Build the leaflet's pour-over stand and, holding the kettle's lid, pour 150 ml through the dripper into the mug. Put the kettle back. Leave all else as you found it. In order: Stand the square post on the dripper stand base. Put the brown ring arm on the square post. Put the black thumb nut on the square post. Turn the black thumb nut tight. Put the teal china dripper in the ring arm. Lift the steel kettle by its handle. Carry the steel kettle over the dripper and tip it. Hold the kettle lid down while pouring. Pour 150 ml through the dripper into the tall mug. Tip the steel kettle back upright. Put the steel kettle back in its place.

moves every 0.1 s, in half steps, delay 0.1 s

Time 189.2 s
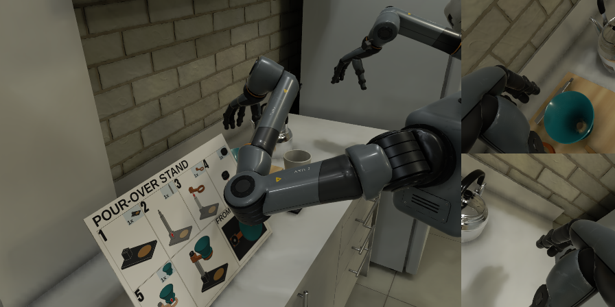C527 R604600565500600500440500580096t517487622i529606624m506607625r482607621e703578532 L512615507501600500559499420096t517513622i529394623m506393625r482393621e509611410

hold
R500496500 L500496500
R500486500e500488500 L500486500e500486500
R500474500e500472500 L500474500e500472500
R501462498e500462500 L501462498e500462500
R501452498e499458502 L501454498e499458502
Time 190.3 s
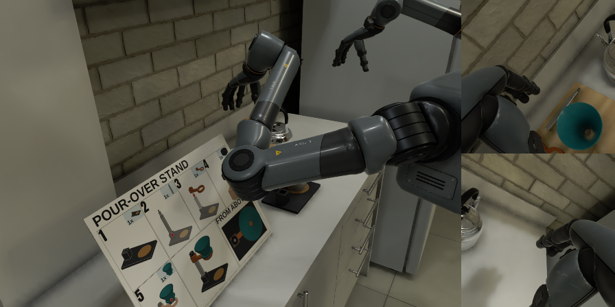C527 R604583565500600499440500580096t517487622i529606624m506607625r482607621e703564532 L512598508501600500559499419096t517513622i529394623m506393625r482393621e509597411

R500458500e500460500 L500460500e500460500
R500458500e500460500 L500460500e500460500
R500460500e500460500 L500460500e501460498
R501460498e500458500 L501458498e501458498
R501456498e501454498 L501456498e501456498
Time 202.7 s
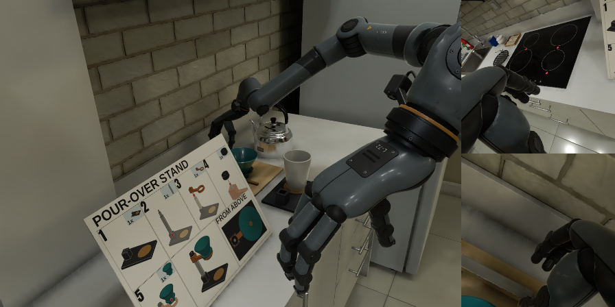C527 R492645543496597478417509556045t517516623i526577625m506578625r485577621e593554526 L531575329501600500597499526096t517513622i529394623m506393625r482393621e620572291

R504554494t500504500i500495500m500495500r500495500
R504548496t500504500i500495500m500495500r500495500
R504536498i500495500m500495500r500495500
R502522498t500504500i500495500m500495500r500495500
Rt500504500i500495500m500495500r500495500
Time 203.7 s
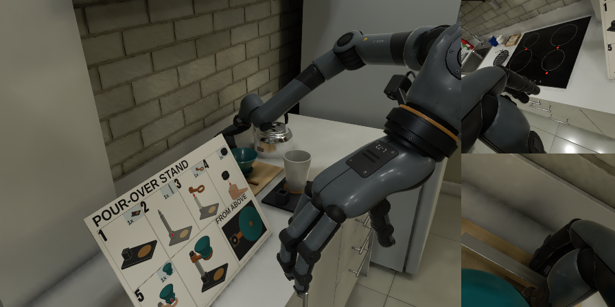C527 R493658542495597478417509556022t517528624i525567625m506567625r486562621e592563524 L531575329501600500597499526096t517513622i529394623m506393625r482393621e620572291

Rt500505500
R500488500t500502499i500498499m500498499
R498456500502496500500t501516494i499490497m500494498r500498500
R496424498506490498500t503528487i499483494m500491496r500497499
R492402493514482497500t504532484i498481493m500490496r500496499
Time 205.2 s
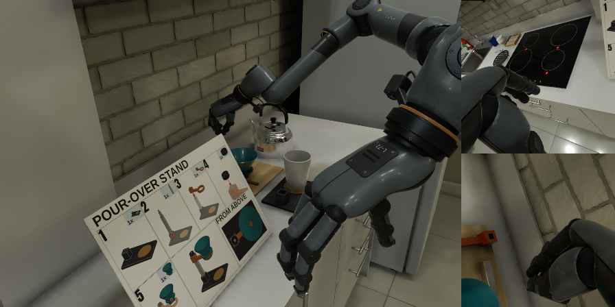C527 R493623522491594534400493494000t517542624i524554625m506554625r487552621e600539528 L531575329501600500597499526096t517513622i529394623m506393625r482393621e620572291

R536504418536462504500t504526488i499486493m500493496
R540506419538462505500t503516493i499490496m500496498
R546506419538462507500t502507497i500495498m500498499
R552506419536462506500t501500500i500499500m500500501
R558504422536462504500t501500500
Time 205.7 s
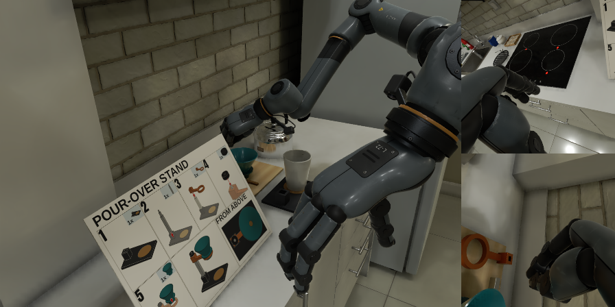C527 R503622501469576557410495457000t516545622i524553625m506553624r487552621e602538528 L531575329501600500597499526096t517513622i529394623m506393625r482393621e620572291

R561502426538464505500
R567502428538464503500t500501499i500498499
R571498433538464503500
R570498441538466501500m500500499
R561504454534472500500
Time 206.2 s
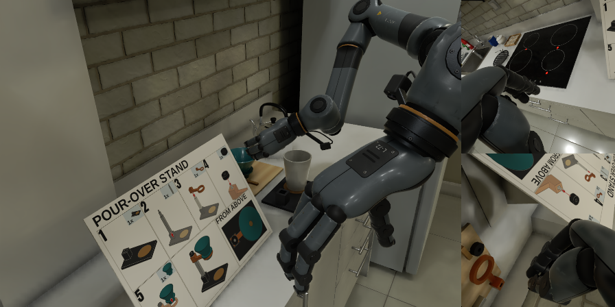C527 R519622481444553564430512429000t516543623i524554625m506553625r487552621e602540529 L531575329501600500597499526096t517513622i529394623m506393625r482393621e620572291

R548508469524480500500
R525506488512490499500m500499500
R506502496
hold
hold
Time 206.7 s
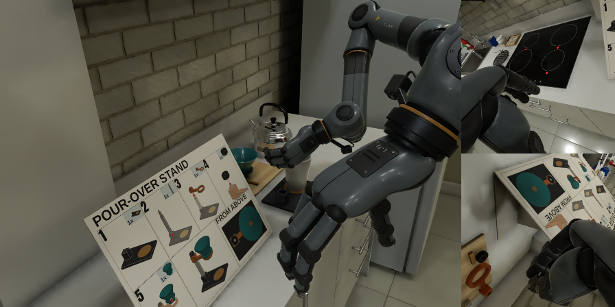C527 R529622474434541563442526423000t516543622i524554625m506553624r487552621e603543529 L531575329501600500597499526096t517513622i529394623m506393625r482393621e620572291

R486502523488514501500i500499500m500501500r500501500
R473502548474526500500t500493501i501507501m500508501r499509501
R464502562466532500500t500479502i501515501m500519502r498520501
R459504567464536498500t500473501i502524500m500521500r498523500
R455504573464538498500m500516499r499515499
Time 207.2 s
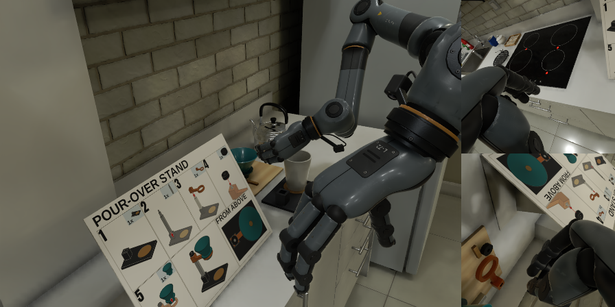C527 R525623482445551566430514430008t516536624i525560625m506561625r486561622e603539529 L531575329501600501597499526096t517513622i529394623m506393625r482393621e620572291

R453504577464538498500i501510499m500509499r499509499
R452504581462538497500t501497500
R452502585462538497500t501499500
R452502585464536500500
R452504585464536500500
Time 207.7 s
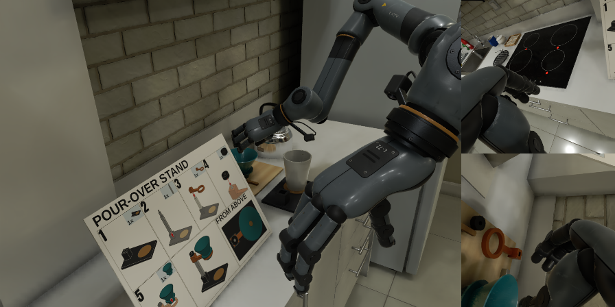C527 R513625503470575559409497458046t517516624i526578625m506578625r485578621e605533527 L531575329501600501597499526096t517513622i529394623m506393625r482393621e620572291

R454506585464538500500
R454506581464538501500
R459508575464536501500
R463510570464536501500
R468514564464538503500e486524501
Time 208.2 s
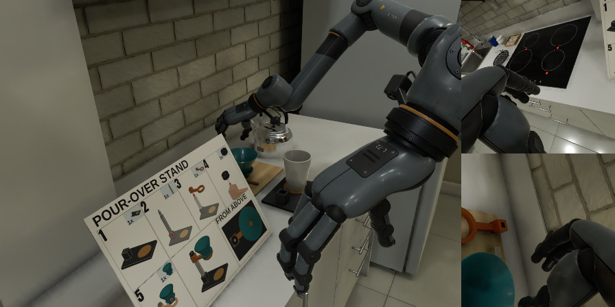C527 R501628525488592538401489495046t517516624i526578625m506578625r485578621e603536528 L531575329500600501597499526096t517513622i529394623m506393625r482393621e620572291

R470516558466538504500
R474518550466536504500
R481526545464536502500
R483530537464538501500
R488538527466536502500
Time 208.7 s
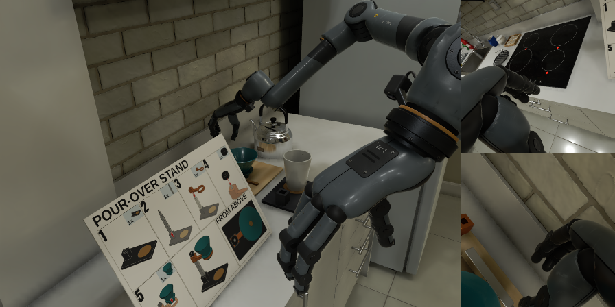C527 R493633539494600507406492533046t517516624i526578625m506578625r485578621e598544528 L531575329501600501597499526096t517513622i529394623m506393625r482393621e620572291

R495546520472530502500
R497548512480522501500
R500532504490512499500
R500510500498504500500
hold
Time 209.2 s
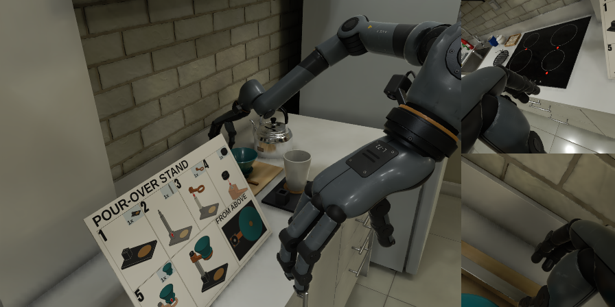C527 R492644543493599485417502556046t517516624i526578625m506578625r485578621e594553527 L531575329501600500597499526096t517513622i529394623m506393625r482393621e620572291

hold
R504524498500502500500t500503500i500497500m500497500r500497500
R506548498498504498500t500506500i500495500m500495500r500495500
R506556496m500495500
R504548496498502498500t500505500i500495500m500495500r500495500
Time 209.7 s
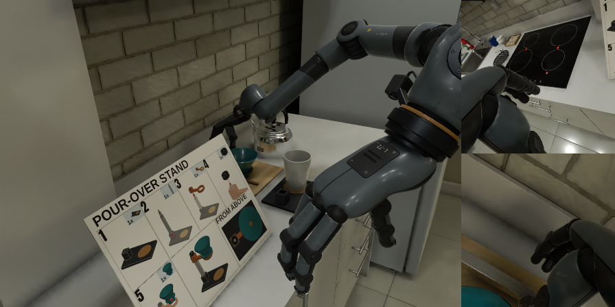C527 R492649542493599485418503557041t517518624i526576625m506575625r485576621e594556526 L531575329500600501597499526096t517513622i529394623m506393625r482393621e620572291

R504536496t500504500i500495500m500495500r500495500
R502522498500502500500t500504500i500495500m500495500r500495500
R502510500t500504500i500495500m500495500r500495500
Rt500504500i500495500m500495500r500495500
R500500500t500505500i500495500m500495500r500495500
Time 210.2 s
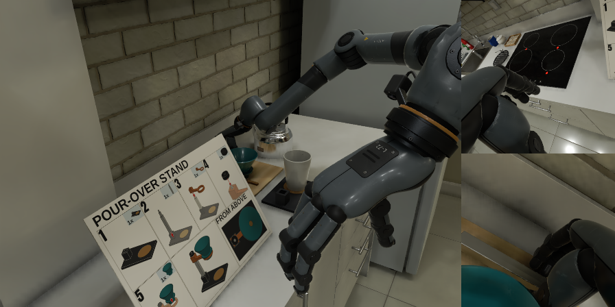C527 R493658542494599484419504558027t517525624i525568625m506567625r486568621e593562525 L531575329501600501597499526096t517513622i529394623m506393625r482393621e620572291

Rt500505500i500495500m500499500r500495500
Rt500505500i499495500r500495500
Rt500505500i500499500r500495500
Rt500505500r500495500
Rt500507498i499494498m500497499
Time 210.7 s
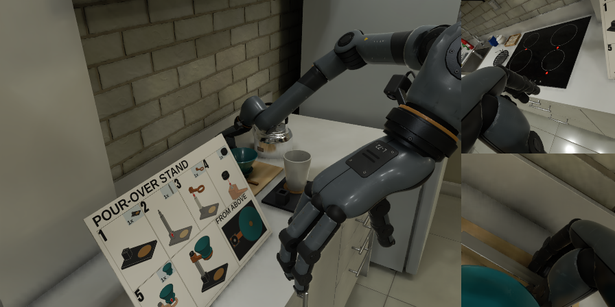C527 R493658542494599484419504558017t517531624i525563625m506565625r486560621e593562525 L531575329501600500597499526096t517513622i529394623m506393625r482393621e620572291

Rt502520492i499485495m500493497r500496499
Rt504533485i498478492m500490496r501493497
R500494500t505536482i498477490m500490496
R498462500502498500500
R496424500506494498500i498477490
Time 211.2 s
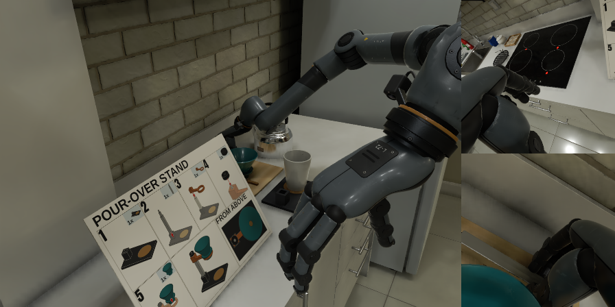C527 R493658542494599484419504558012t517533623i525562625m506562624r486558621e593562525 L531575329501600500597499526096t517513622i529394623m506393625r482393621e620572291

R490396497512484499500r500495498
R489388491518474497500
R489398483526466498500
R490416473532462498500
R493438461534458500500
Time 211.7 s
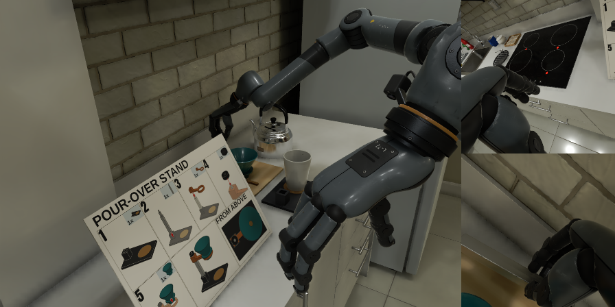C527 R491634541497600498410498543012t517534623i525562625m506562624r486558621e596547527 L531575329501600500597499526096t517513622i529394623m506393625r482393621e620572291

R497454454534458502500
R506468444534458502500
R512478439534460504500
R519486431534460504500
R525494426534460504500
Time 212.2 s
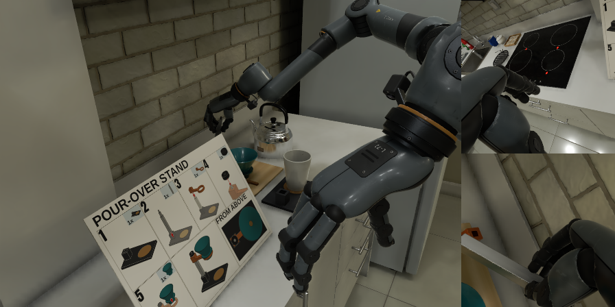C527 R491622529490595529401489503012t517534623i525562625m506562624r486558621e600539527 L531575329501600500597499526096t517513622i529394623m506393625r482393621e620572291

R531498422534460506500
R538502420534460506500
R544504417536460506500
R550506413538460507500
R558506414538462507500
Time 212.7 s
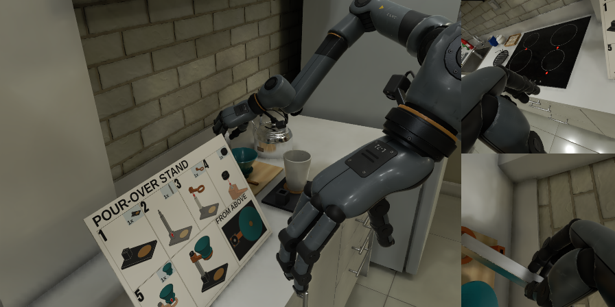C527 R499622508469580552408489462012t517534623i525562625m506562624r486558621e602536528 L531575329501600500597499526096t517513622i529394623m506393625r482393621e620572291

R564504414538462507500
R570502419538462505500
R574498423538462505500
R579496429540464503500
R581494435540466503500
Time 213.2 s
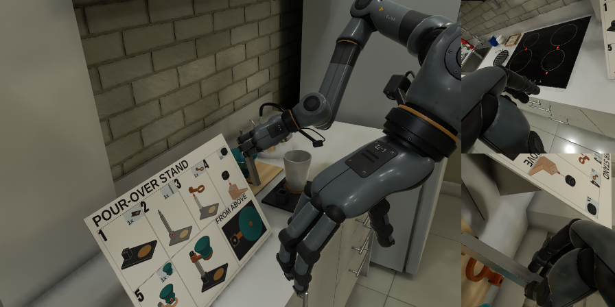C527 R515622486444556561428504430012t517534623i525562625m506562624r486558621e603537528 L531575329501600500597499526096t517513622i529394623m506393625r482393621e620572291

R572500451534472502500
R558506468528478500500
R533506482516488499500
hold
hold
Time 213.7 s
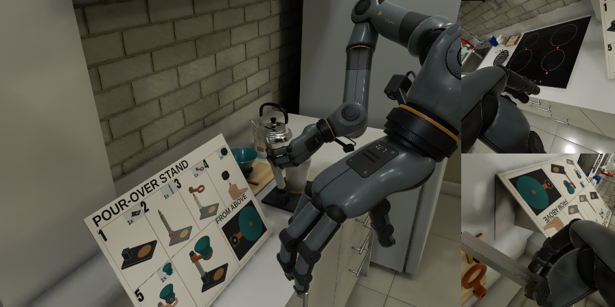C527 R532621474429538559446524419012t517534623i525562625m506562624r486558621e604539529 L531575329501600500597499526096t517513622i529394623m506393625r482393621e620572291

hold
R498510500502498496500
R498520500505496492500
R498520500502496494500e494508500
R498514498e492508497
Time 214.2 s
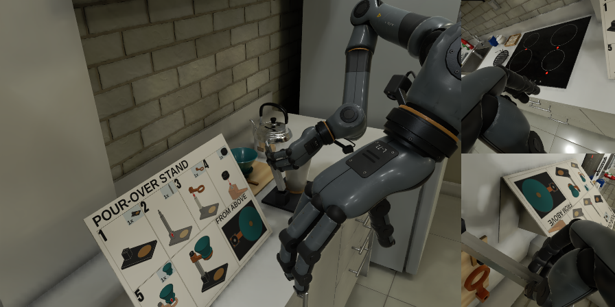C527 R531624475429539559448528419012t517534623i525562625m506562624r486558621e604541529 L531575329501600500597499526096t517513622i529394623m506393625r482393621e620572291

R496506498500500502500
R498502500500500504500
R508498503497500514500
R522498504494500524500
R528502504494500528500
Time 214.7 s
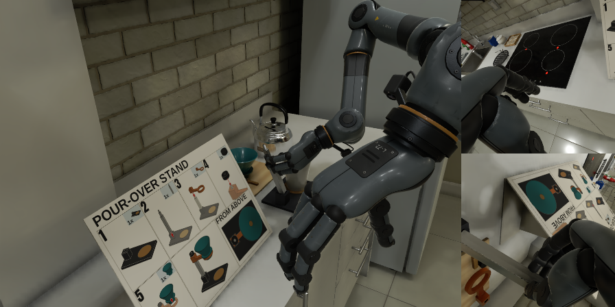C527 R531626475427537558448525418012t517534623i525562625m506562624r486559621e603543529 L531575329501600500597499526096t517513622i529394623m506393625r482393621e620572291

R528504506494500528500
R526504504496500526500
R524506504496500524500
R520506503497500518500
R516506501497500512500
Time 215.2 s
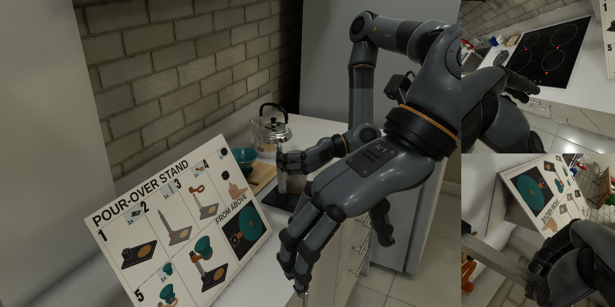C527 R538626476420521556444508418012t517534623i525562625m506562624r486559621e605551530 L531575329501600500597499526096t517513622i529394623m506393625r482393621e620572291

hold
R504500498
hold
hold
R502508500
R502516500
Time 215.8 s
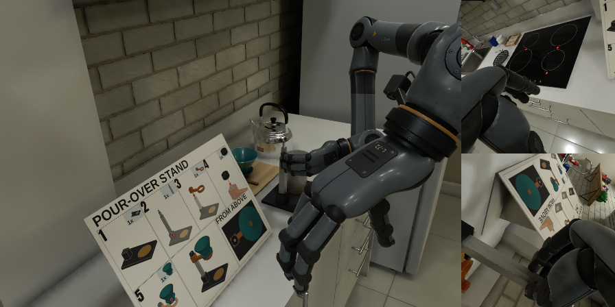C527 R540627476419518556444504418012t517534623i525562625m506562624r486559621e605553531 L531575329501600500597499526096t517513622i529394623m506393625r482393621e620572291

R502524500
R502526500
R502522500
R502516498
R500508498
